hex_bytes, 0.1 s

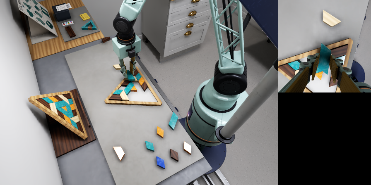R -73 826 736, -2 100 2, 86 0 52, 32. Base. Camera 926, -1 81 58, 100 1 0

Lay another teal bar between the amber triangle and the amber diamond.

71E84482780680682FDF3800800800
